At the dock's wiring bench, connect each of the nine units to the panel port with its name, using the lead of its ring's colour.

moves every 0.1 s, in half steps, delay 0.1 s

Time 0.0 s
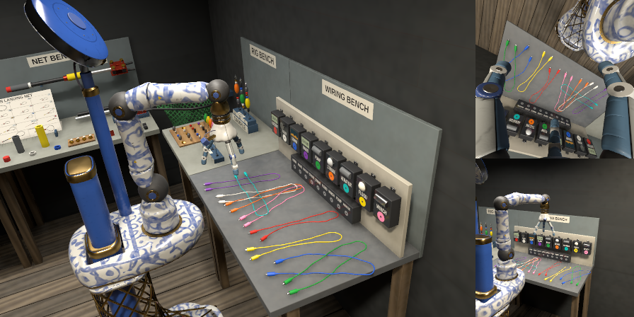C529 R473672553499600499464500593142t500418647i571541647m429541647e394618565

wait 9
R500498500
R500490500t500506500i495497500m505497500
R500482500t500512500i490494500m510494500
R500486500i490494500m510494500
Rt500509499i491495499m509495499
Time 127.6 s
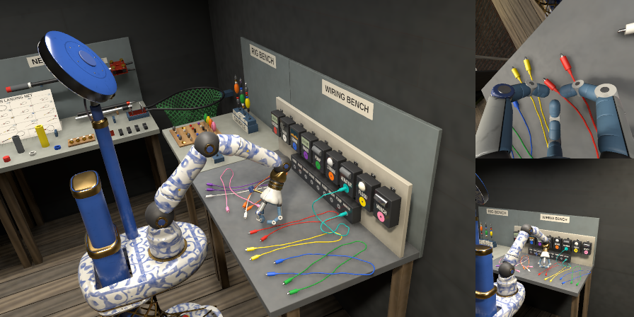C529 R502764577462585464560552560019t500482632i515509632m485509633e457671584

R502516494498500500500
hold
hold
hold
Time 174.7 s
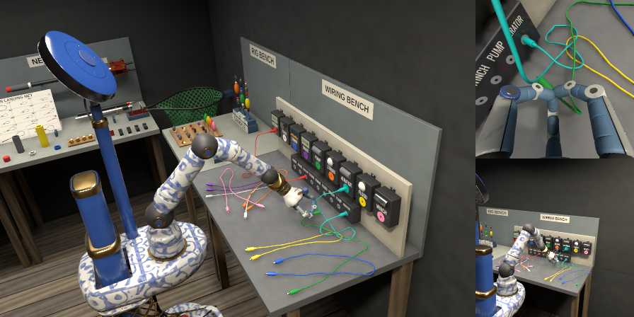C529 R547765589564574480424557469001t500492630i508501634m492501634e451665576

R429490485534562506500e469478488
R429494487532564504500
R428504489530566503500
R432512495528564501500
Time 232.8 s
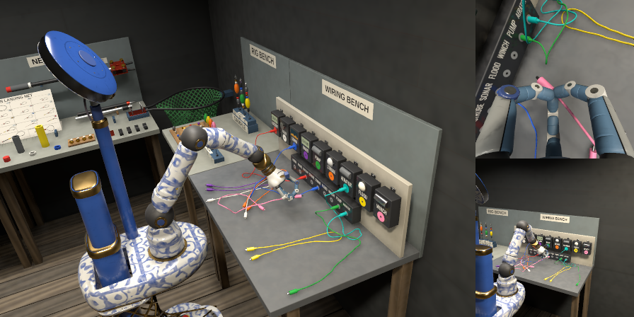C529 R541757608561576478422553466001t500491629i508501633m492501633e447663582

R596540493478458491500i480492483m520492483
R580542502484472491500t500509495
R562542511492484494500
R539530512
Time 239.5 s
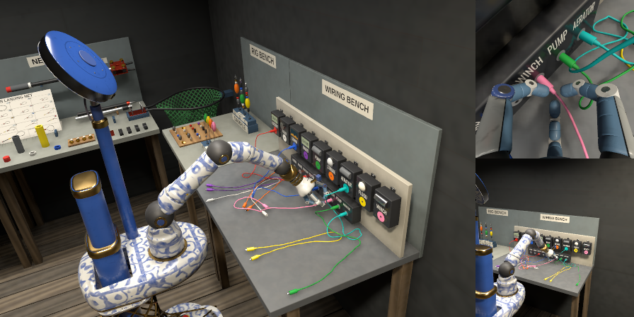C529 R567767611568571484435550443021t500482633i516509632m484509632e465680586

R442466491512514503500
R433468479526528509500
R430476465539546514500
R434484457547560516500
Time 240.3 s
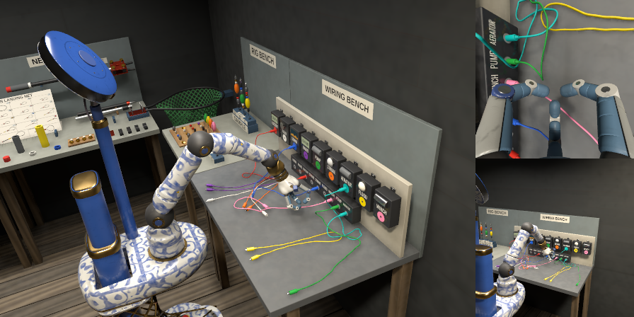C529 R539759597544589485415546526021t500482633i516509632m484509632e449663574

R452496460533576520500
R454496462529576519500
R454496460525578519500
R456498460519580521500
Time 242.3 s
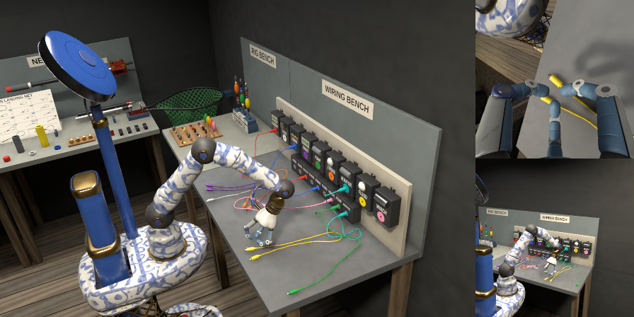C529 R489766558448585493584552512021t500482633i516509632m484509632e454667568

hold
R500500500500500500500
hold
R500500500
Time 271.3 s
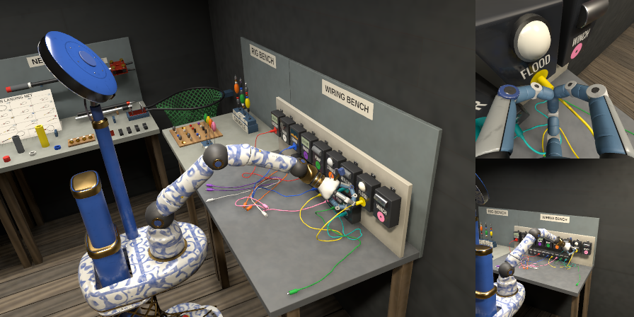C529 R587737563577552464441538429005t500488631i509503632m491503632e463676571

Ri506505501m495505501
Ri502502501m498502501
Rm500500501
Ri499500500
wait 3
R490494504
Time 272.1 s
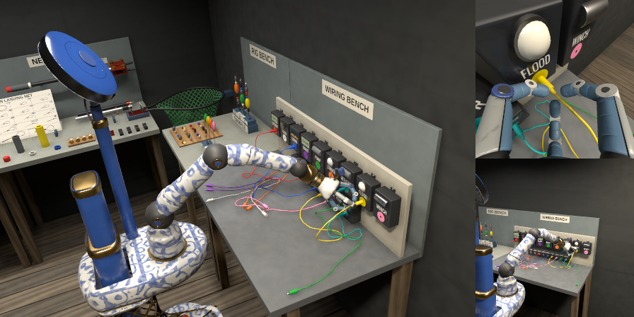C529 R586737563577552464441538429021t500482632i516509632m484509633e463676571

R478488507
R450478504
R420474498
R395476487
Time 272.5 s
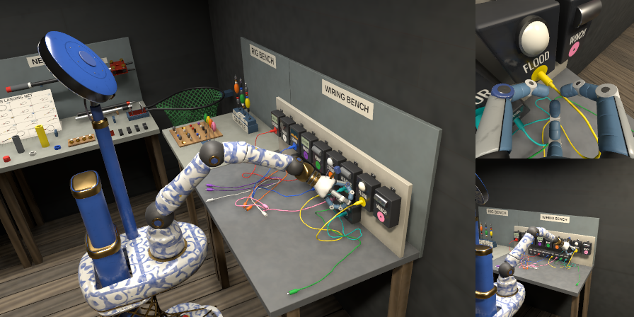C529 R579734564577552464441538428021t500482632i516509632m484509633e455668571

R379484474
R384490464
R394496463
R423500470
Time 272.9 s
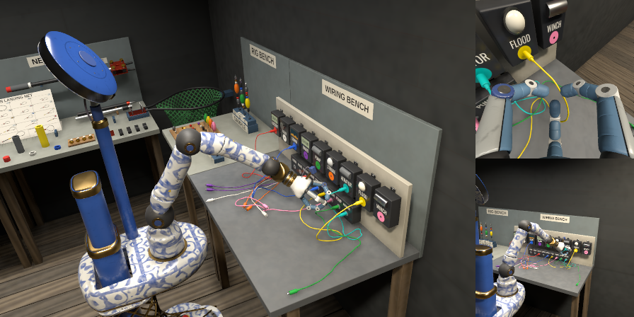C529 R555730558578552464442538428021t500482632i516509632m484509633e435655570

R451500480
R477502489
hold
hold
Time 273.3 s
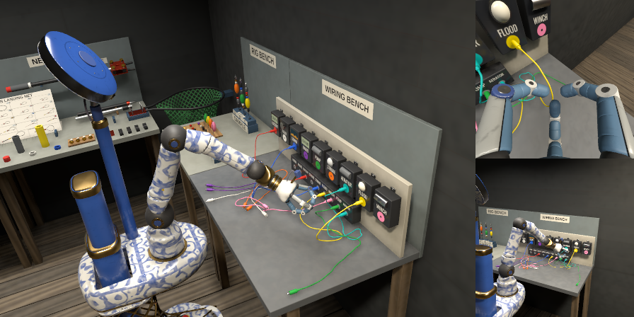C529 R545731555577552464441538428021t500482632i516509632m484509633e429653570

hold
hold
B505495500
B514486500
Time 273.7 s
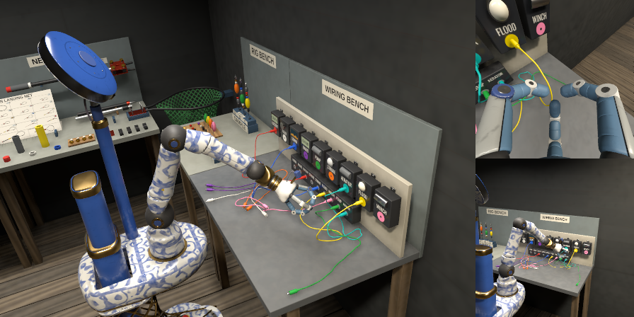C529 R545731555577552464441538428021t500482632i516509632m484509633e429653570

B524477500
R504502498 B527474500
B523478501
B512488501
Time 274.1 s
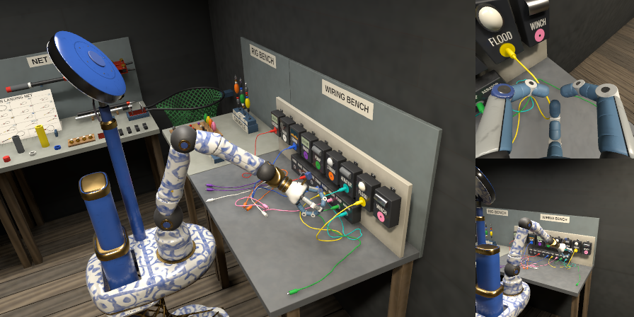C529 R557731550577552464441537428021t500482632i516509632m484509633e440653565

hold
hold
hold
hold
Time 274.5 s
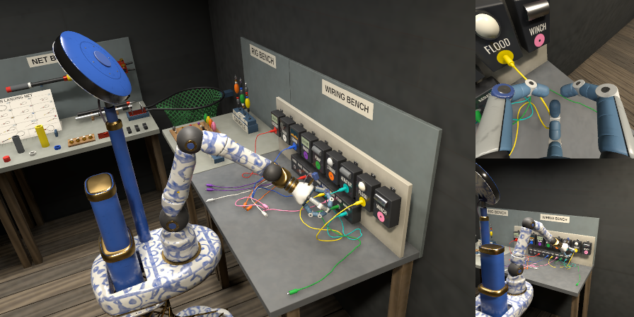C529 R560730549577552464441538428021t500482632i516509632m484509633e444653563

hold
R494502494508504500500
R491508484516512501500
R481514471532524502500
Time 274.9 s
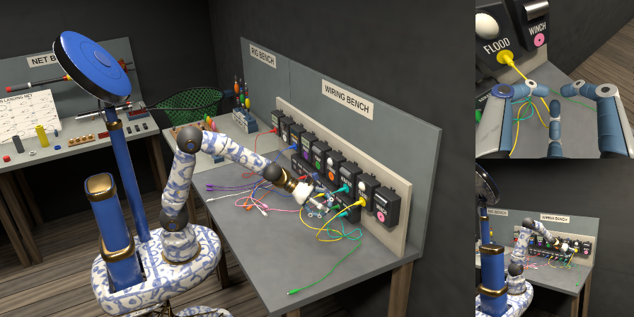C529 R560731548576554464439540431021t500482632i516509632m484509633e444653563

R476518463546536502500
R470520454554550505500
R470522454560558505500
R472524457560564505500
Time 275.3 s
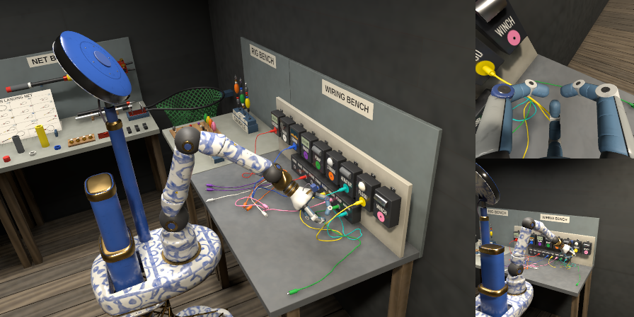C529 R555735541566565464425555462021t500482632i516509632m484509633e443653561

R474522457556568505500
R474524459550574507500
R476524463546576508500
R476522463540578508500
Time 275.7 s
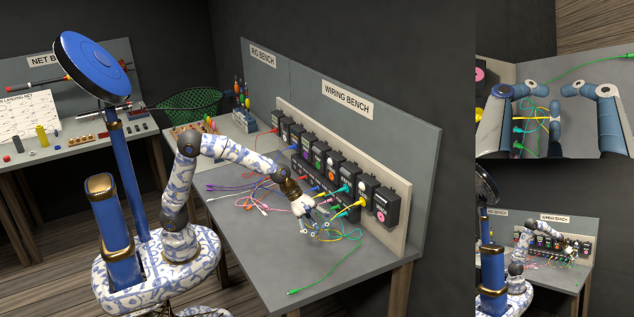C529 R547741530543584466423554534021t500482632i516509632m484509633e448655556

R476522463534580508500
R476522463530582508500
R478524463524584509500
R478524463517584511500
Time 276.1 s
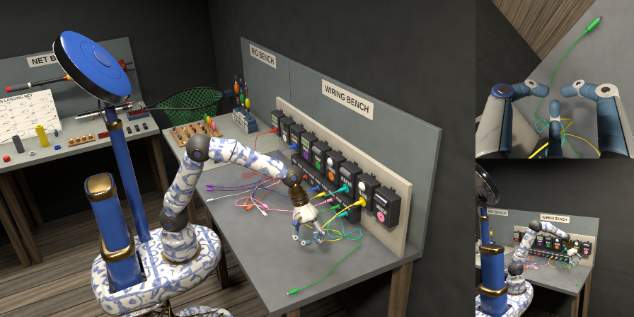C529 R541746522518593469458536583021t500482632i516509632m484509633e456659553

R476524465511586511500
R476524465505588512500
R476526463499588512500
R476530463493586514500
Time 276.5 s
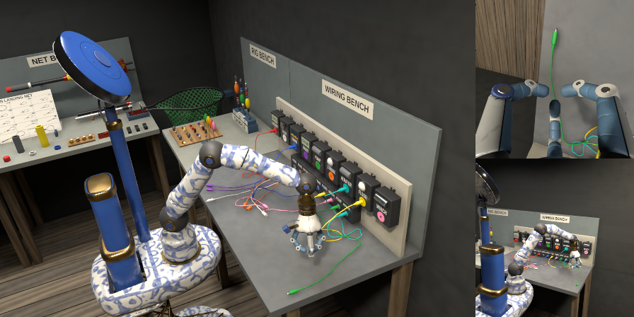C529 R536751515495596473508528596021t500482632i516509632m484509633e465665552

R474530463489586513500
R474534461483584515500
R474540461479582515500
R478544465475570515500
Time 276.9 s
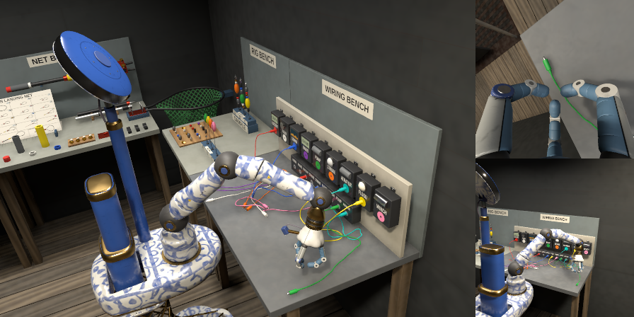C529 R529758506466591478565540564021t500482632i516509632m484509633e479679548

R481544471477558513500
R489540483484538509500
R494532492
R498518498498504502500
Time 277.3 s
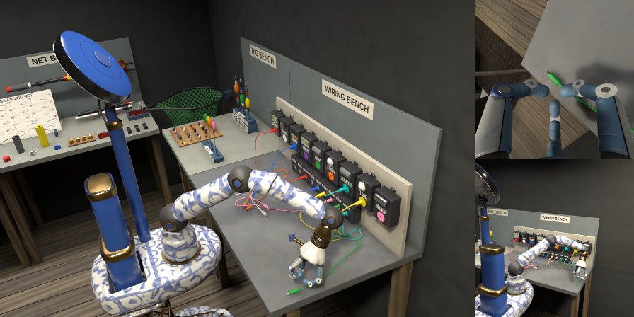C529 R525767501451585481579553531021t500482632i516509632m484509633e486689547

hold
hold
hold
R496502498
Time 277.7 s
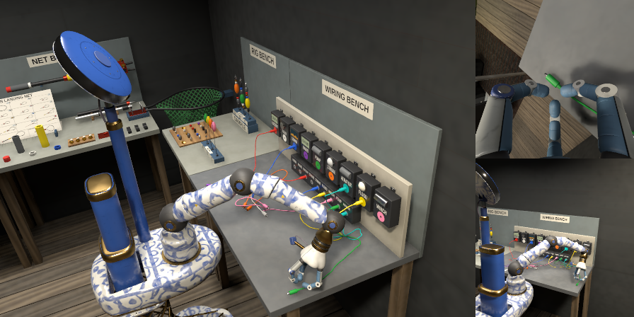C529 R525769501450585481579553530021t500482632i516509632m484509633e487689546

R492508496500502500500
R488516493500504500500
R488522493500504498500
R492526496
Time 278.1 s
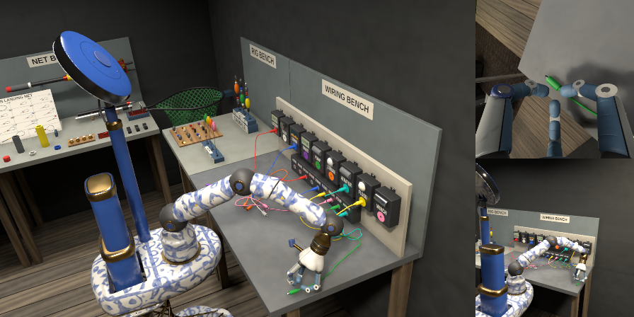C529 R523771500450585482580553529021t500482632i516509632m484509633e486689546

R496524498500502500500
R498522500
R500516500
R500510500
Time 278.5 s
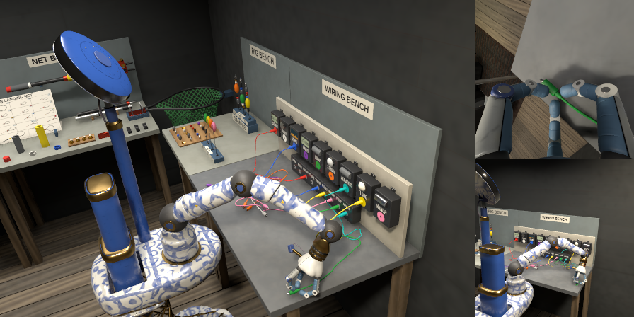C529 R522776500450585483580553528020t500482632i516509632m484509633e487691545

R500508500
hold
Ri500501501
Rt500501501
hold
Rt500500501i498500501m502500501
Ri496499501m504499501
Rt500499500i496498500
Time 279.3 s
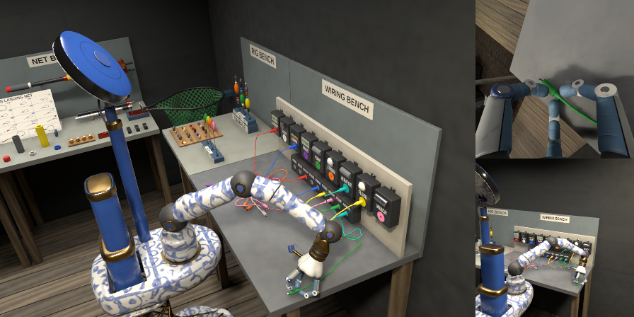C529 R522776500450585483580553528018t500481632i515508632m485507633e487691545

Ri495498500m505498500
Ri495498500m505498500
Rm505498500
R498506500i500501500m505498500
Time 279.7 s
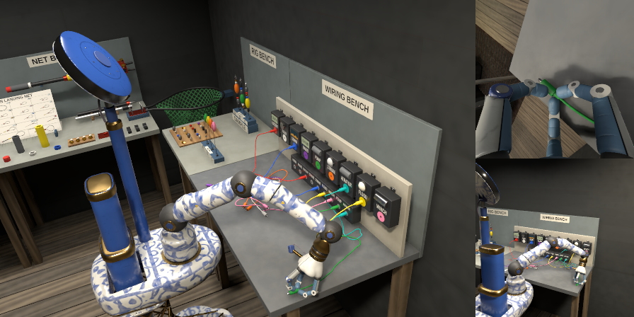C529 R523777500450585483580553528012t500480632i510505633m490505633e487691545

Ri499500500m501500500
Rt500504499i495498496m505498496
Ri494498497
hold
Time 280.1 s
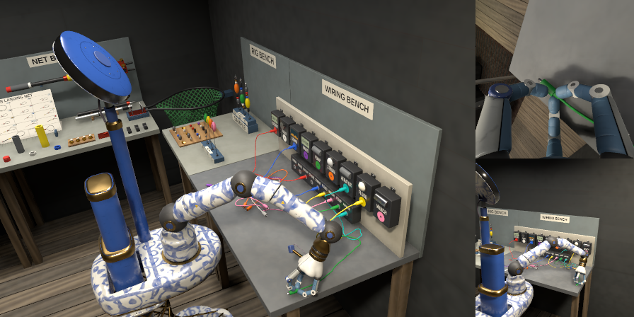C529 R523777500450585483580553528011t500481631i510505632m491504633e487691545

hold
R498492500
R500476502500502500500
R505450516498510496500t500502500i494498497m506498497
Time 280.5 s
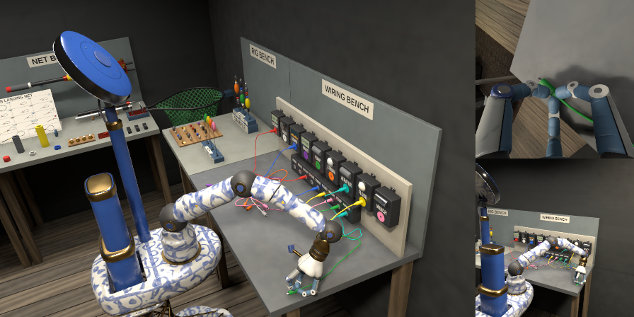C529 R522775500450585483580553527008t500484631i509504632m491504632e487690545

R510432535495522490500t500502499i493498496
R513430561493538484500t500503499i493497496m507497496
R512436583493552480500t500503499i492497495m509497495
R511446595493562478500t500503499i491496494m509497494
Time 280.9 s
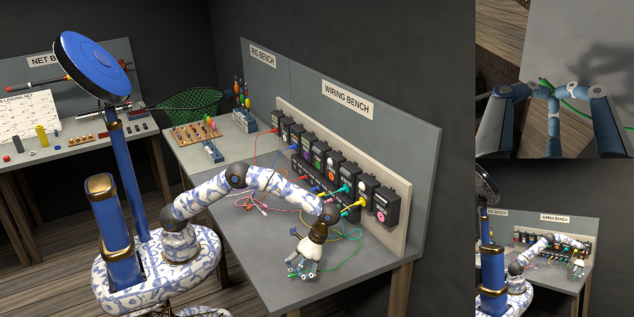C529 R525761512457590491590544503006t500486630i509503633m491503633e481681551

R509456599495568478500t500503499i490496493m510496493
R507466598499570482500t500504499i489496493m511496493
R507472598501574484500i488495492m512496492
R507476596503576486500t500503499i487496491m513496491
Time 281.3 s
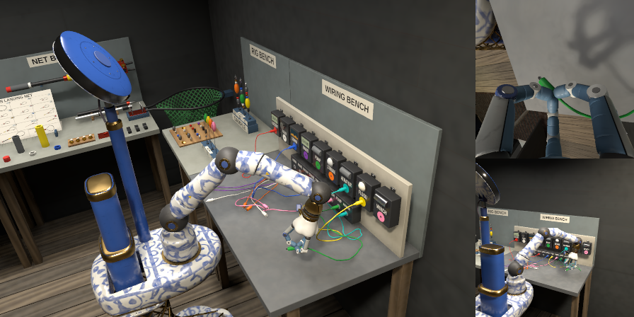C529 R527753534470595507584530455003t500489629i509502633m492501633e473671558

R505478594507576488500t500503499i486495490m514496490
R505478592508578492500t500504499i485495490m515495490
R505480590512578497500i484495489m516495489
R507482590516578499500t500505498i484495488m516494488
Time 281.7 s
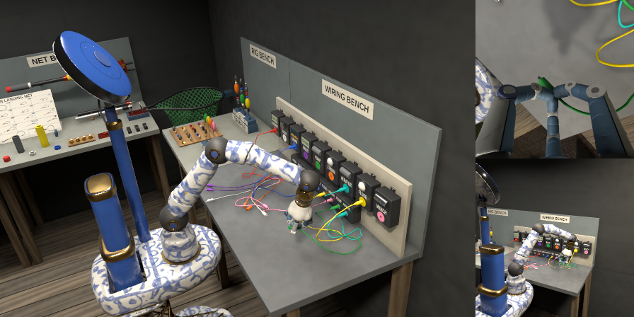C529 R529749552483596522554528420002t500490629i509501633m492501633e467666563

R508482588518578503500t500506497i482494487m518494487
R506484588520574507500i482493486m518493486
R505486590524574509500t500507496i481493485m519493485
R508486588525574511500t500508495i480493483m520492483
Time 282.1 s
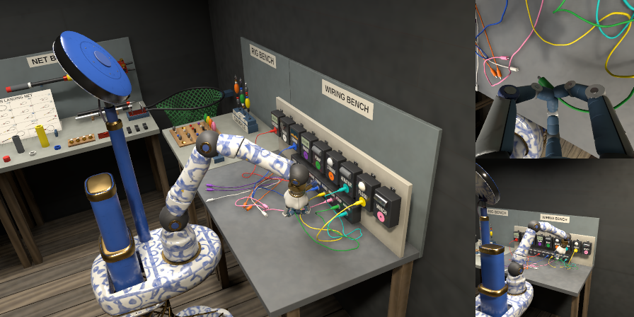C529 R531746572498592539503539408002t500491630i509501634m492501634e459661567

R509484591529572515500i479492483m521492483
R509486591531568518500t500509494i479492482m522492482
R509488591533566520500
R509486595537564524500i478492481m522491481
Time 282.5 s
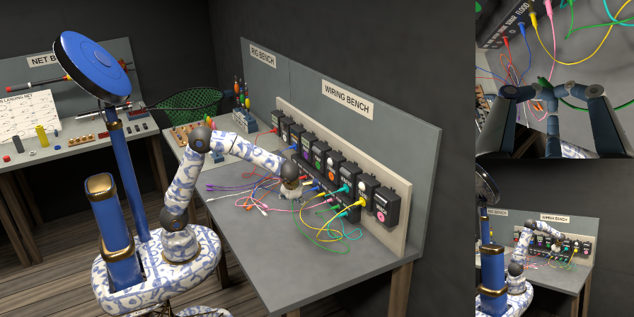C529 R534742595515581557448555435001t500491630i508501634m492501634e451657570

R511486597537560526500
R515488599539556526500
R521490601539552526500
R531490598537544526500
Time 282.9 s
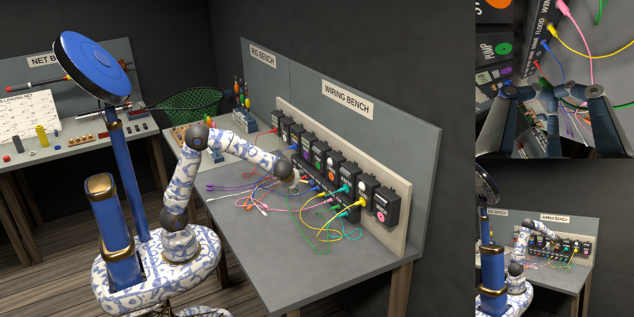C529 R537739616527568569418553479001t500491630i508501634m492501634e450656573

R541490594535538526500
R550494575527528517500
R551498553517516511500
R543500530508508504500
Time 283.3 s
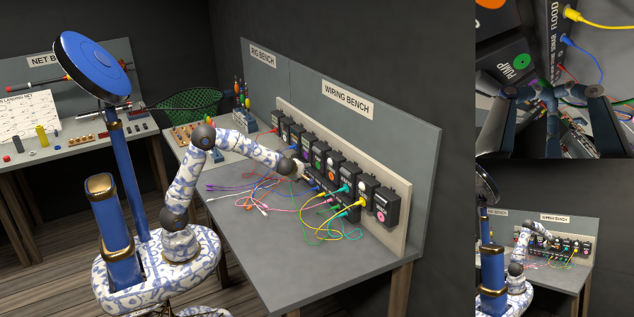C529 R546737631532559574410543506001t500491630i508501634m492501634e454659578

R529500513
R514498505
R506500500
R502500500
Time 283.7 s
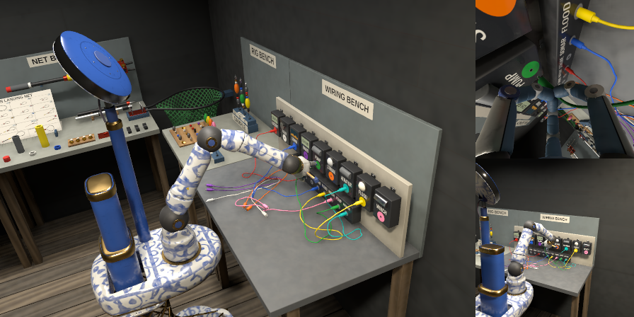C529 R551737634533558575409541509001t500491630i508501634m492500634e459662580

hold
hold
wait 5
R504500502
R508500506
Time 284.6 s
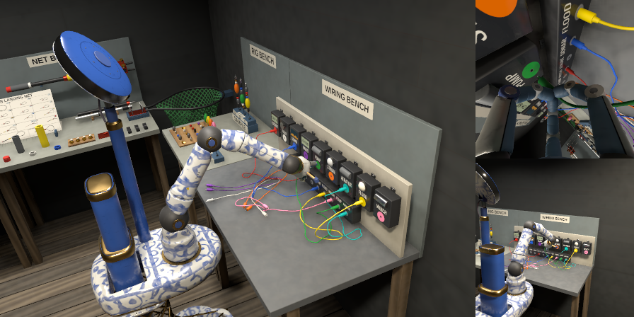C529 R552737635534557575410542509001t500491630i508501634m492500634e459663580

R508500506
R508500506
R508500504
R510500504
